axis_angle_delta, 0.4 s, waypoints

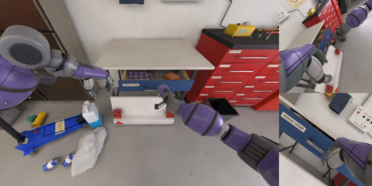R 639 -132 28, 49 5 -87, 87 9 49, 0, tips 15 40 124, 21 51 126, 4 46 124, -13 50 121. L 452 148 229, 0 0 -100, -64 77 0, 41, tips 15 -19 124, 21 -75 126, 4 -75 125, -13 -75 121. Base. Head 0 46. Camera 190 0 499, 70 0 -72, 0 -100 0

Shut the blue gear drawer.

right position: 8.9 -0.1 0.1; rotation: 0.07 -1.00 -0.04 0.5; thumb: 0.0 0.4 -0.1; index: -0.1 -0.3 -0.1; middle: 0.0 0.3 0.1; ring: 0.0 0.1 0.0
left position: 0.1 0.0 0.0; rotation: -0.75 0.65 -0.09 0.1; gripper: 4.1; thumb: 0.0 0.0 0.0; index: 0.0 0.0 0.0; middle: 0.0 0.0 0.0; ring: 0.0 0.0 0.0
base: 0.0 0.0 0.0
head: 0.1 0.0
